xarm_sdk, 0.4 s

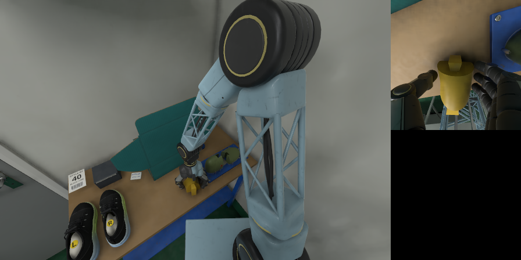R 383 211 40, -11 -3 -99, 25 -97 0, 85, tips 0 -55 176, 30 50 178, 0 53 178, -30 52 178. Base. Camera 22 202 811, 71 -2 -71, -2 -100 0
arm.set_servo_cartesian([383.5, 211.0, 40.2, -179.8, 6.5, 14.5])
arm.set_gripper_position(473)
arm.move_thumb(0.0, -55.0, 175.9)
arm.move_index(30.3, 49.8, 177.7)
arm.move_middle(0.0, 53.0, 178.3)
arm.move_ring(-30.3, 51.9, 178.1)
base.move(0.0, 0.0, 0.0)

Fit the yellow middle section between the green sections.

arm.set_servo_cartesian([383.8, 210.7, 38.7, -179.8, 6.2, 14.5])
arm.set_gripper_position(332)
arm.move_thumb(0.0, -35.3, 174.0)
arm.move_index(30.3, 37.8, 176.8)
arm.move_middle(0.0, 38.6, 177.5)
arm.move_ring(-30.3, 37.3, 177.2)
base.move(0.1, 0.0, 0.0)
